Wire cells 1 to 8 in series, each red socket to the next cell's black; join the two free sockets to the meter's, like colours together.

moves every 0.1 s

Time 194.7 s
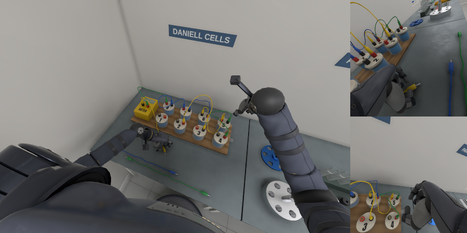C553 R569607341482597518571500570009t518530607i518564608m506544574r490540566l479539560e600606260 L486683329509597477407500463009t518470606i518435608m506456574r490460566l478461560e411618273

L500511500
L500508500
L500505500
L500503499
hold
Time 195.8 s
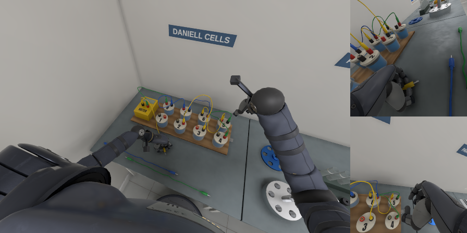C553 R569607341482597518571500570009t518530607i518564608m506544574r490540566l479539560e600606260 L486687329509597478407500464003t517466606i518440608m506456574r490460566l478461560e412619273

Lt500500499i500502498m500500499r500500499l501500499
Lt501497498i501505497m500500497r500500497l501500497
Lt501494497i501506497
L500500500t501496498i501504498m500500497r500500497l501500497
Lt500497499i500503499m500500497r500500497l501499497
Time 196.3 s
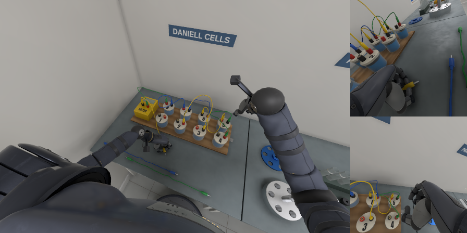C553 R569607341482597518571500570009t518530607i518564608m506544574r490540566l479539560e600606260 L486687329509597478407500464002t518466605i519442607m506456571r490460563l479461557e412619273

Li500503500m500500497r500500497
Lm500500497r500500497l500499498
Lm500500497r500499498
L500499501m500500497r500499498l500499499
L499493503
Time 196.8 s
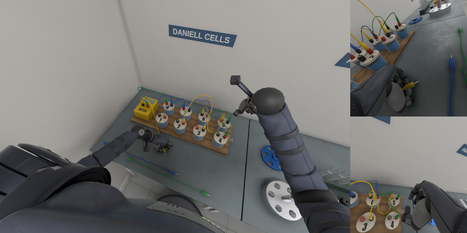C553 R569607341482597518571500570009t518530607i518564608m506544574r490540566l479539560e600606260 L486687329509597478407500464002t518466606i518442608m507456566r490459559l479460553e412619273

L499485506
L499477509504499501500i501503498r500499499
L498472511508497503500e492496497
L498473510512495505500
L499476509514494507500
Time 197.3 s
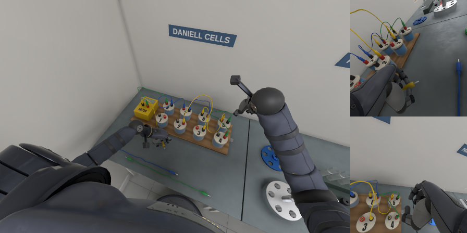C553 R569607341482597518571500570009t518530607i518564608m506544574r490540566l479539560e600606260 L485675334505599488408500460002t518466606i519442608m507456565r490458558l479459553e409617272

L499477510516494507500
L499478510516494508500
L499479510516494508500
L499480511516494509500
L498480512516494509500
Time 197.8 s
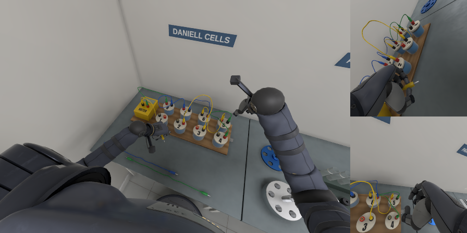C553 R569607341482597518571500570009t518530607i518564608m506544574r490540566l479539560e600606260 L483664341490598517414500450002t518466606i519442608m507456565r490458558l479459553e410619267

L498481512516494510500i500504498
L498481513516494510500t500498499
L498482514515494510500t500497499m500499500l500500499
L498483516515494511500t500498499i501503498
L498484517515494512500
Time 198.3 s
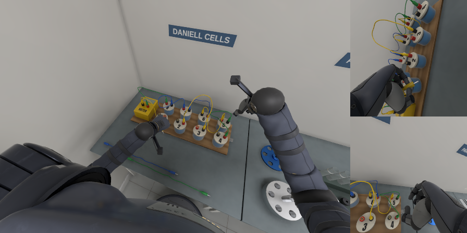C553 R569606341482597518571500570009t518530607i518564608m506544574r490540566l479539560e600606260 L481653349470586541420500440002t518466606i518442608m507455565r490458558l479459552e417623264

L498485518514494512500
L497487519514495512500
L497490521514495512500
L497493522514494512500
L497497522514494512500
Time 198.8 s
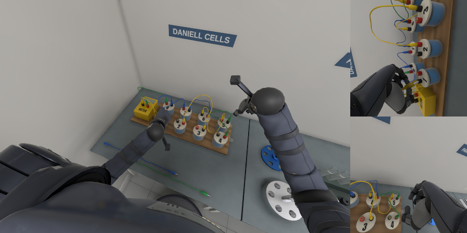C553 R569606341482597518571500570009t518530607i518564608m506544574r490540566l479539560e600606260 L479646360447564556427499432002t518466606i519442608m507455565r490458558l479459552e427627266

L497499523514494513500
L496501523513494513500
L497502524513494513500
L496505525512494513500
L496507525511495513500
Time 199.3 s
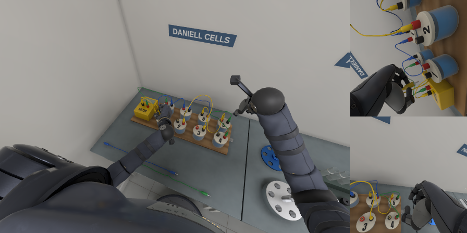C553 R569606341482597518571500570009t518530607i518564608m506544574r490540566l479539560e599606260 L476646373429535561435500424002t518466606i519442608m507455565r490458558l479459552e437628271

L497510520507497509500
L498512514503499504500
L498509508
L498505503501500500500
hold
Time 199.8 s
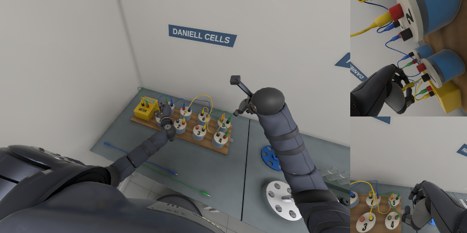C553 R569607341482597518571500570009t518530607i518564608m506544574r490540566l479539560e600606260 L475650380424524561438500422002t518466606i519442608m507455565r490458558l479459552e440628276

hold
hold
L500501501501500500500t500497499i500504498r499499499
L500503501502500500500m500500499
L500504501t501496499i501505498m500500498r500499499l500499499
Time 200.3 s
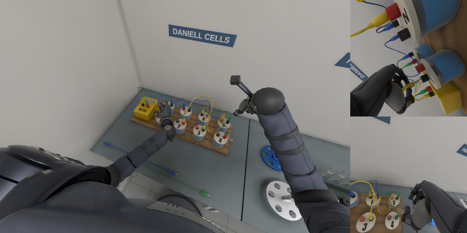C553 R569607341482597518571500570009t518530607i518564608m506544574r490540566l479539560e600606260 L475651380424523561437501422002t518466606i518442608m507455564r490458557l478459552e440628276

L500504500r500499499
L500504500
L500503500
L500503500
L500503500
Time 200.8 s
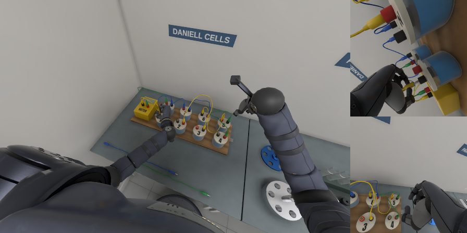C553 R569607341482597518571500570009t518530607i518564608m506544574r490540566l479539560e599606260 L475653380424523561437501422002t518466606i519442608m507455563r490457557l478458551e441628276

L500503500
L500502500
hold
hold
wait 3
Lt501493497i501507496
